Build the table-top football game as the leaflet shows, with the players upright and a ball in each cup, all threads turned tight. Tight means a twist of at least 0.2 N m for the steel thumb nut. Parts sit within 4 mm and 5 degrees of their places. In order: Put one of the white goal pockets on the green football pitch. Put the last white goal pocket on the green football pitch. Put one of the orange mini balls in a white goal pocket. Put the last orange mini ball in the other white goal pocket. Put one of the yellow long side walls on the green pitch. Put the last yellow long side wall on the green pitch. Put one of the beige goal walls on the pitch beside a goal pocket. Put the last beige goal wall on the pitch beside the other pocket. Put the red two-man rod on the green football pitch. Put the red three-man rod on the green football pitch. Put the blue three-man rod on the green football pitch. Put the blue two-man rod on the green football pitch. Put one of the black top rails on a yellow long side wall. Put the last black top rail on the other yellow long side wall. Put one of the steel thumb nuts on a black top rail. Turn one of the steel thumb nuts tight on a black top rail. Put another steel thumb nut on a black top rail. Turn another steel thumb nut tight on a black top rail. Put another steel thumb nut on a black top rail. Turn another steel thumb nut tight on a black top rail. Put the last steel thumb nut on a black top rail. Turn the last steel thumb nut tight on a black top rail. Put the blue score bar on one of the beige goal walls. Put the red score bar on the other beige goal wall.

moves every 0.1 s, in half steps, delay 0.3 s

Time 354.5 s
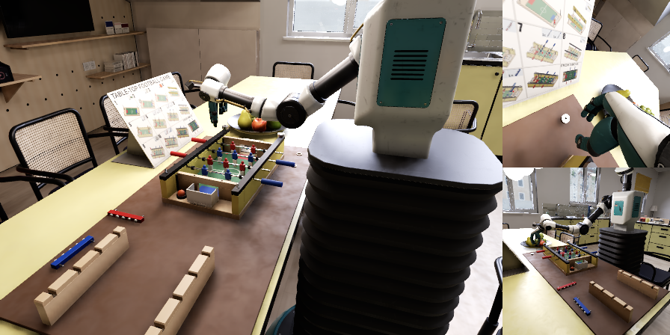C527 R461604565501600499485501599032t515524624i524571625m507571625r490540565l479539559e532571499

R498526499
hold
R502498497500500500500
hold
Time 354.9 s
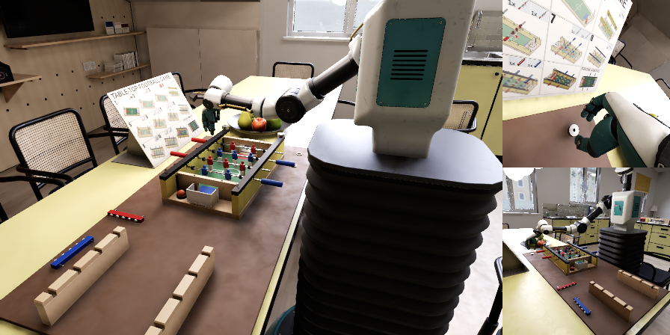C527 R455616572500600500456500590034t515522624i524571625m507571626r490540566l479539560e532569503

hold
R501514498
R501530498
R502540497
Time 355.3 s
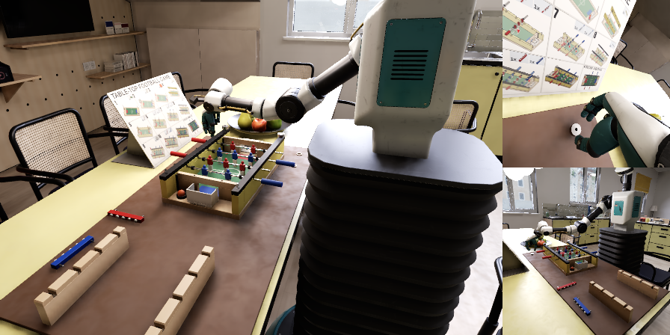C527 R455618572500600500455500589034t515522624i524571625m507571626r490540566l479539560e532569502

R501534498
R501520498
hold
R502496497
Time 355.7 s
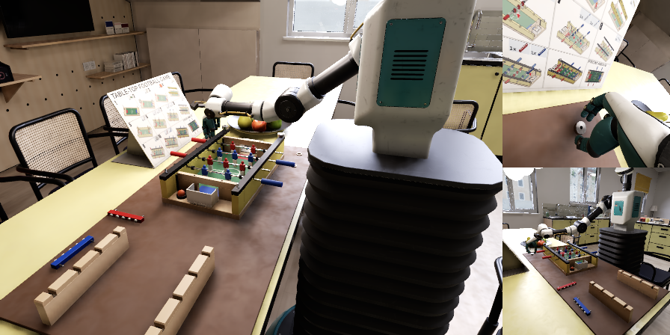C527 R455624572500600500455500589034t515522624i524571625m507571626r490540566l479539560e531568502

Rt500505500i500496500m500494499
hold
Ri500496500m500494500
Rt500504500i500496500m500495500
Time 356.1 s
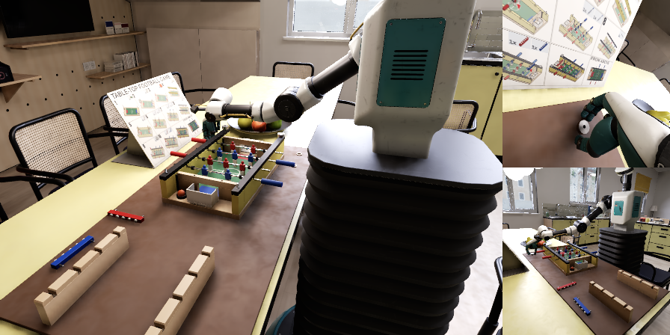C527 R455627572500600500455500589034t515522624i524571625m507571626r490540566l479539560e530567502

Rt500504500i500496500m500495500
Rt500504500i500496500m500495500
Rt499499500i500496500m499500500
Ri500496500
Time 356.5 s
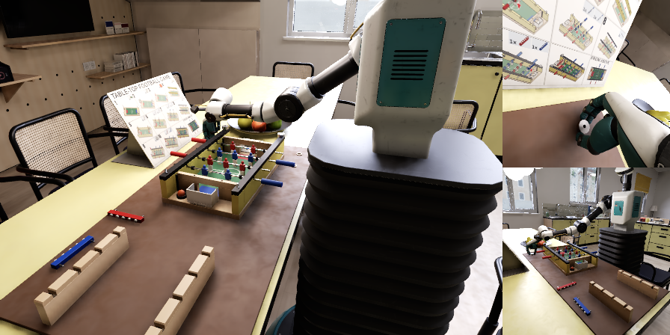C527 R455627572500600500455500589022t515527624i524565625m507564625r490540566l479539560e530568502

Ri500495500
Rt501508498i499498499m500496498
Rt502518496i499496498m500491497r500500497l500500498
Rt502516496m500493498
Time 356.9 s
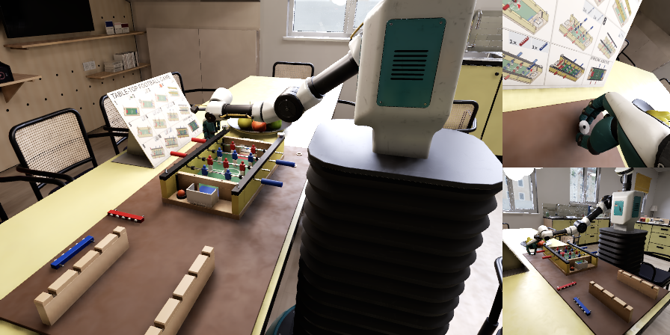C527 R455627572500600500455500589021t515526625i524562625m506563626r490540566l479539560e530568502

R501494498t502516496i499493498m500492497r500500497l501500497
R501484498t501518494i498491497m500490495r500500497
R501472498t501519494m500489495r500500497l501501497
R502464497r500500497
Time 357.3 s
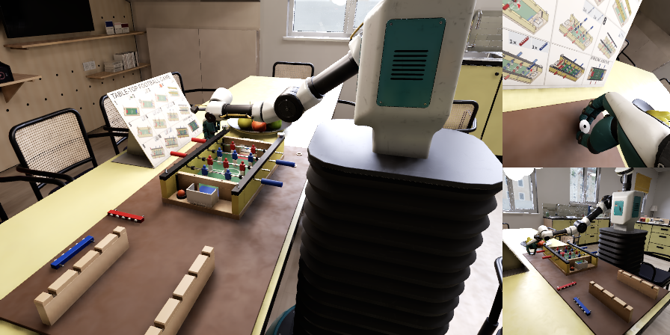C527 R455627572500600500455500589017t516529624i524562625m506563626r490540564l479539558e530568502

R502466497i499491497r500500497l500500498
R502476497r500500497l500500498
hold
Rr500501498l500501498
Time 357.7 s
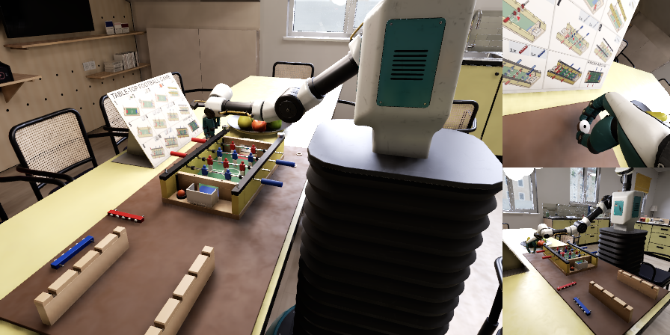C527 R455622572500600500455500589017t516529624i523561625m507562625r490540560l479540555e531568502

hold
hold
R513486498500486500500r499501499l500501499
R524474493499470502500
R540460490499452502500t501521493m499489495r499501499
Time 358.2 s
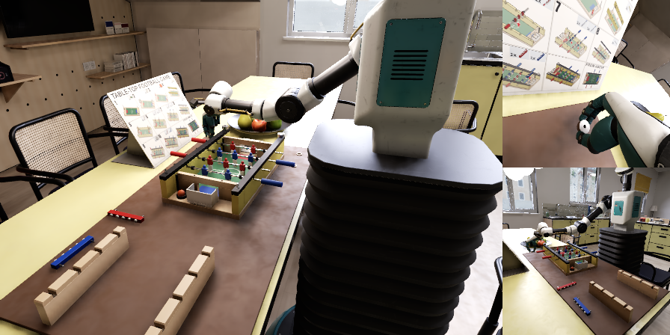C527 R455620572500600500455500589017t516529624i524561625m507562625r491541557l479541552e531568502

R548452488499440502500r500502499
R552448488500434500500t502524492i498490497m499487495
R552446485500434500500t502526490i498488496m499486494
R553446483499432502500t502527489
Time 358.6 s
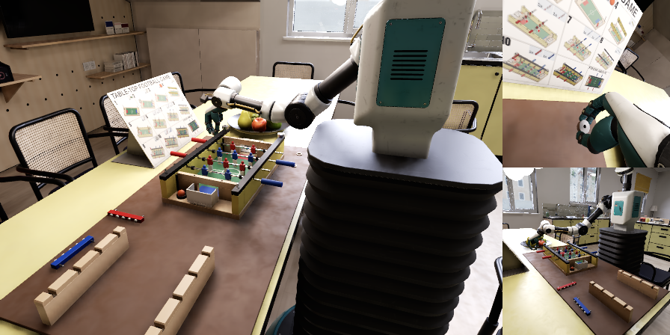C527 R459616571500600499439500580017t516529624i524561625m507562625r490542556l478541551e539574504

R553446483499432502500i498488495m499485493
R553446486499432502500t502526490
R553446486500432500500
R553446486498432499500
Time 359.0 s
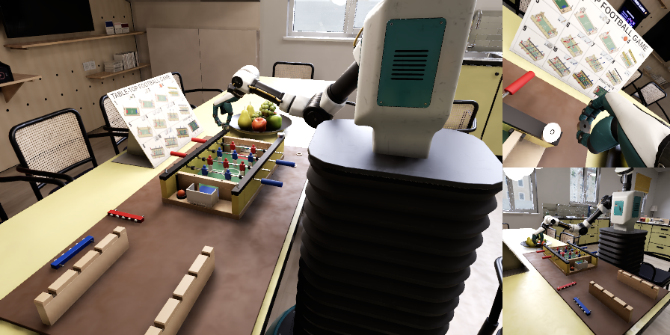C527 R471605568499600500408499538016t516530624i524561625m506562625r490543556l478541551e556577514

R551446487497436501500
R541454488497448501500
R532466492497460501500
R516480495497478501500t502523492i498490497m499487494
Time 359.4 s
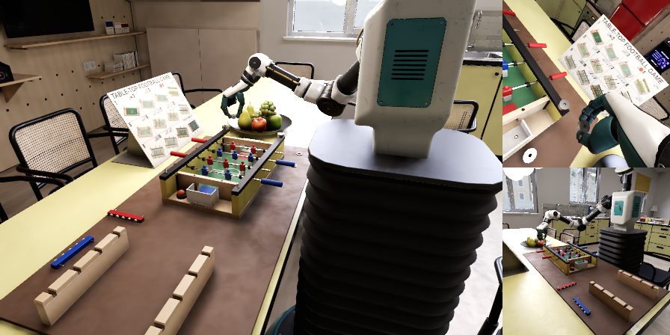C527 R481595565499600500400499492016t516530624i524560625m506562625r490543556l478541551e569570527

Rt501521493i498491497m499488495
R501496498500500500500t501518494i498492497m499489495
Rm500489495
R502496497
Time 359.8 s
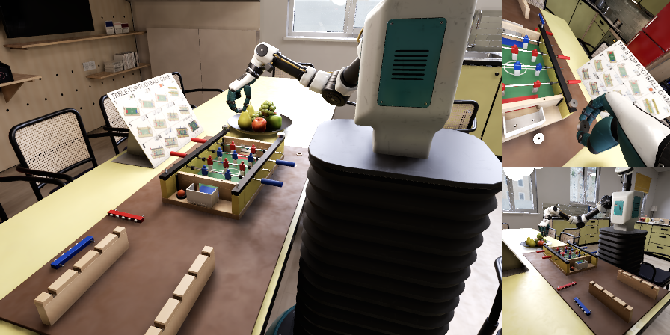C527 R487590564499600499405499469016t516530624i524561625m506562625r490543556l478541551e574563534

hold
B500502500
B499509500
B498519500
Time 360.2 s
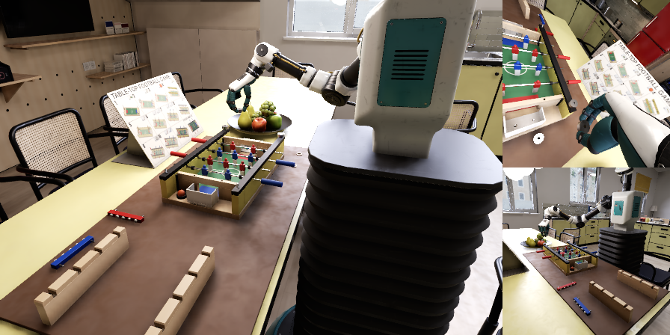C527 R487590564499600499405499469016t516530624i524561625m506562625r490543556l478541551e575563534

B497530500
B497540500
B496549500
B495555501
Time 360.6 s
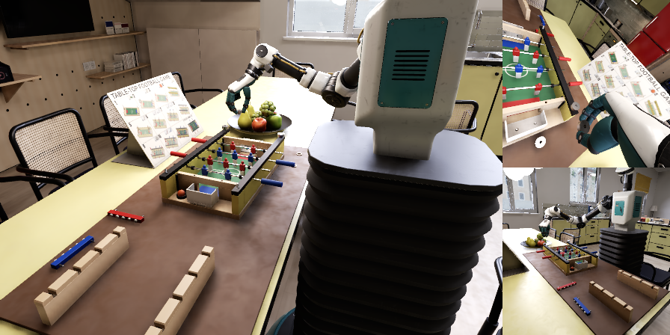C527 R486591562499600498405498469016t516530624i524561625m506562625r490543556l478541551e574563531

B495562501
B495565500
B494568500
B494569501
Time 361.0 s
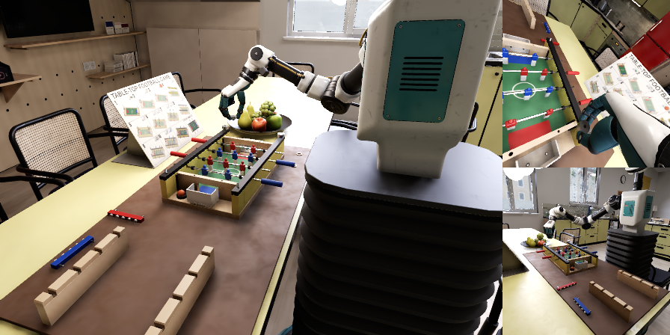C527 R481590542499600499405499469016t516530624i524561625m506562625r490543556l478541551e569563512

B494568501
B494566500
B494562500
B495556500
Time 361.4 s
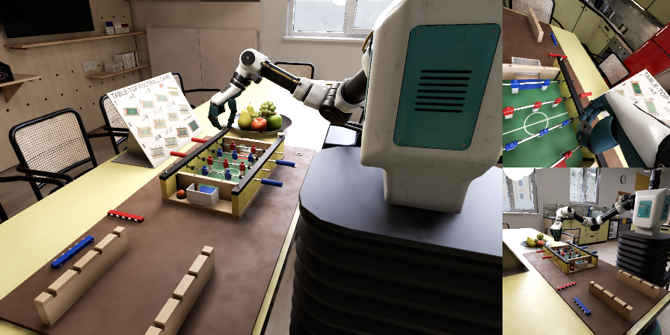C527 R473590511499600499405499468016t516530624i524561625m506562625r490543556l478541551e562563485

B496549500
B497541500
B497532501
B498522500
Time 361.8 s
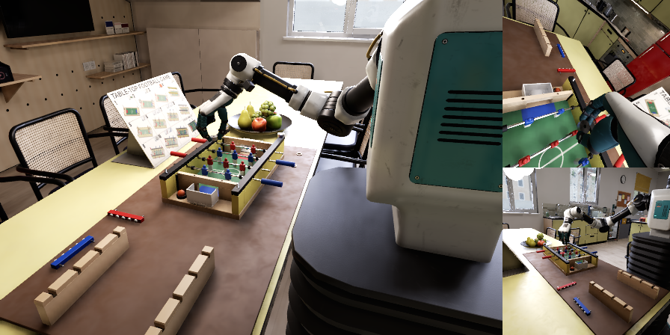C527 R468590486499600499405499468016t516530624i524561625m506562625r490543556l478541551e556563459

B499511500
B496506500
B487510500
B476519500
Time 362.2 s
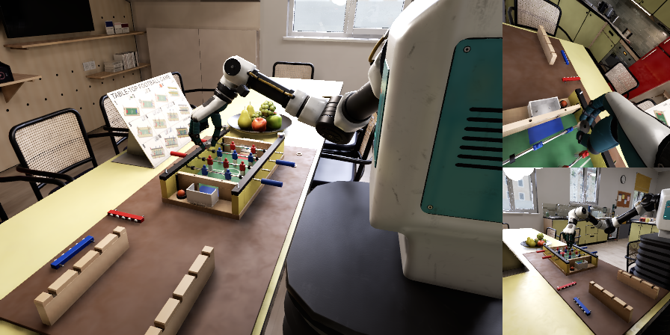C527 R465590474499600499405499468016t516530624i524561625m506562625r490543556l478541551e553563445

B466528500
B461532500
Rt500518495i499492498m499488495 B461533500
B466528500
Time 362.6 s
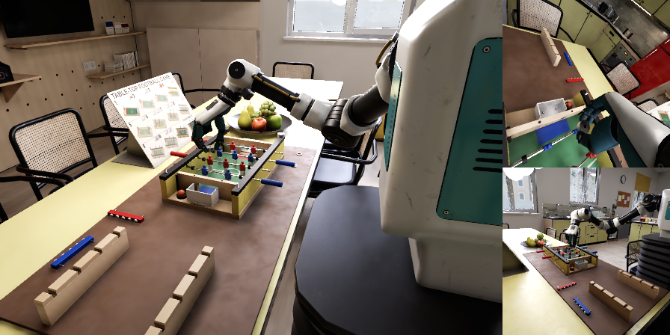C527 R467592471499600498405499469016t516530624i524561625m506562625r490543556l478541551e557563440

B474521500
B487510500
hold
hold
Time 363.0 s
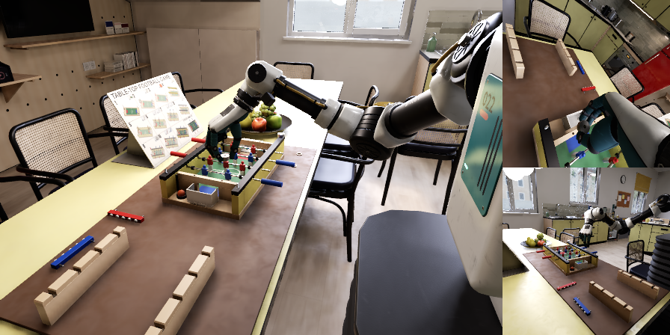C527 R480589449499600499405499468016t515529624i524560625m505561625r490543556l478541551e567563422

hold
hold
hold
hold
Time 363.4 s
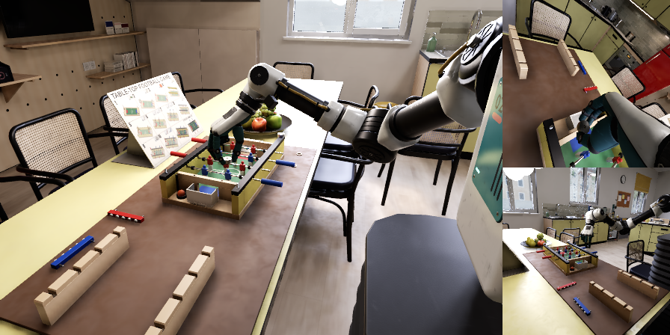C527 R481591449499600498405499468016t515529624i524560625m505561625r490543556l478541551e569563418

hold
hold
hold
hold
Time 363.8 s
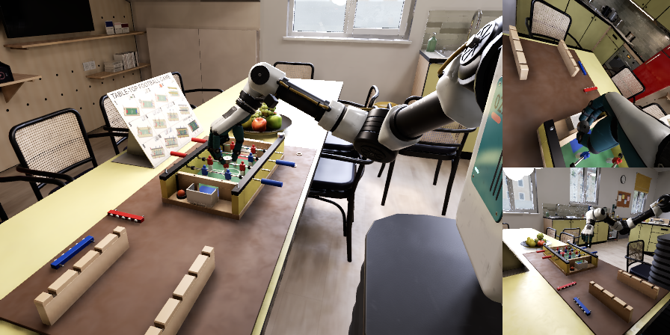C527 R481590448499600499405499468016t515529624i524560625m505561625r490543556l478541551e569563419

R505496491500490500500
R510496485502476501500
R517498477502462501500
R520500472500452500500
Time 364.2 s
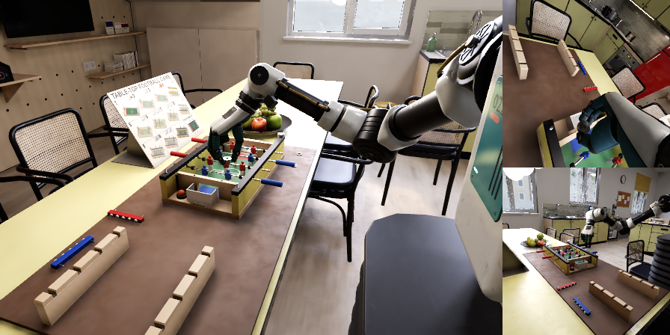C527 R481590448499600499405499468016t515529624i524560625m505561625r490543556l478541551e569563418

R522500469500446500500
R523502467500444500500
R522510469502444501500t501522493i498491497
R520522472500450500500t500520493i498492497
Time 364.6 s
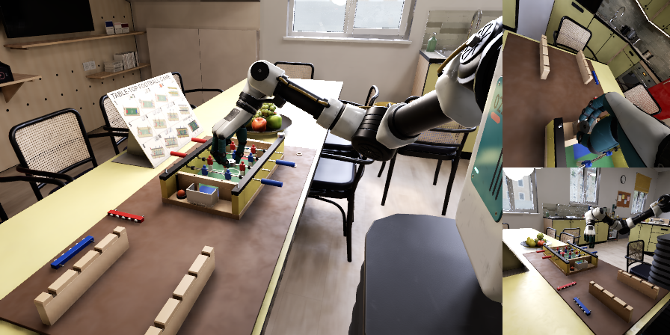C527 R484591444499600499418499443016t515529624i524560625m505561625r490543556l478541551e568562419

R512532482500470500500t500519494m501489495
R506534490500488500500t501519494
R504522497i499493497
hold
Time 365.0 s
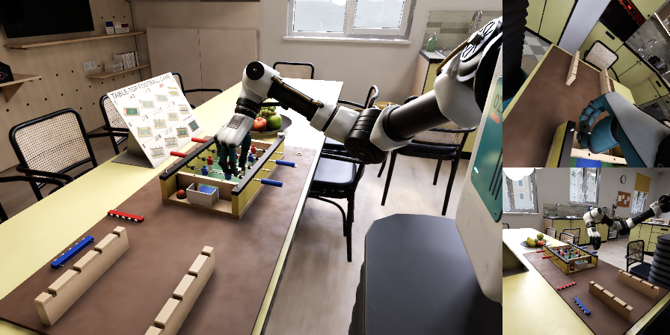C527 R488594439499600499441499419016t515529624i524560625m505561625r490543556l478541551e564563418

R501496498
hold
hold
hold
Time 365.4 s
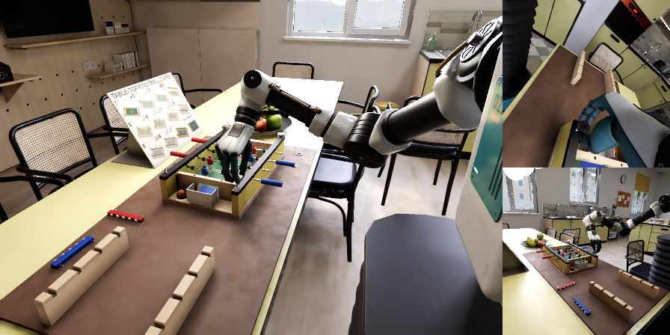C527 R488599438499600499446498416016t515529624i524560624m507562625r490543556l478541551e563565416

R502500497502500505500
R502506497502500508500
R504510497503500506500
R502510497
hold
Rt503519494i498493498
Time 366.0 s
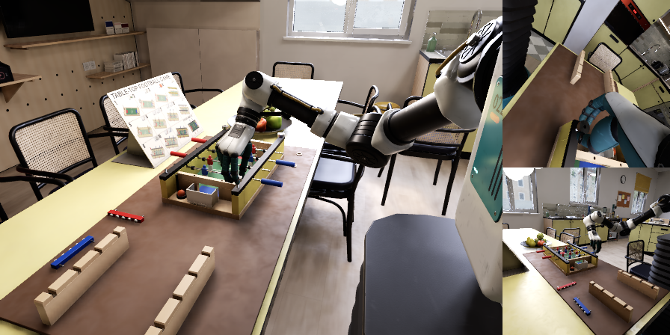C527 R488600438496600500445498416016t515529624i524560624m507562625r490543556l478541551e565565416

hold
hold
R502502497501500503500
R502504497503506504500
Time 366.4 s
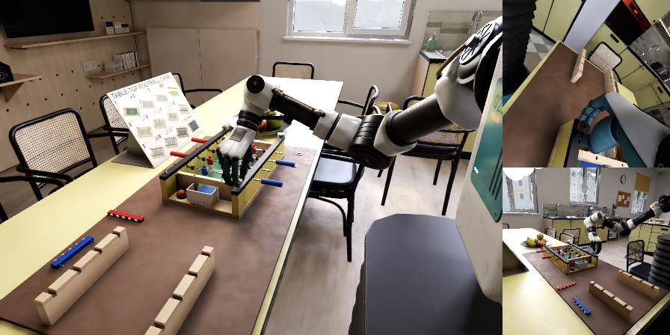C527 R488602438495600501446498416016t515529624i524560624m507562625r490543556l478541551e566566416

R501504498502530501500
R501498498500556500500
R501496498500578500500t501522493i499491497m499487494
R501498498502590501500t501526490i498489496m498485492
